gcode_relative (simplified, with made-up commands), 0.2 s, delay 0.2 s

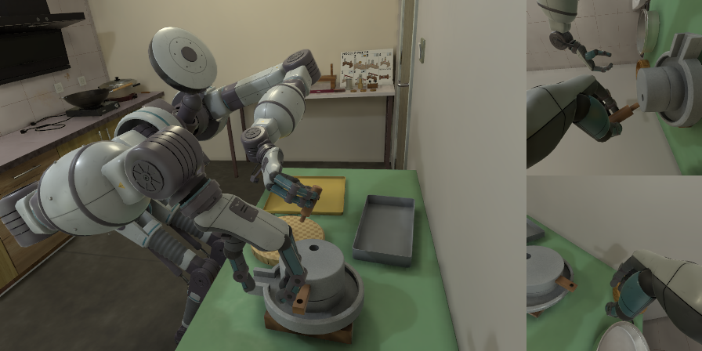R 672 -741 277, 0 0 -100, 100 3 0, 37, tips 21 29 153, 30 87 154, 5 87 155. L 678 -393 243, 89 -19 -41, 7 96 -28, 20, tips 21 -38 153, 30 -79 154, 5 -77 154. Camera 841 -1159 678, -31 85 -42, 95 29 -10

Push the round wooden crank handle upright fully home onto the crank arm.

T1 G91 G1 X-0.1 Y-0.1 Z0.0 A0.0 B0.0 C0.0 S37.5
T2 G91 G1 X3.6 Y-46.3 Z-1.6 A3.1 B-5.3 C-5.2 S5.0
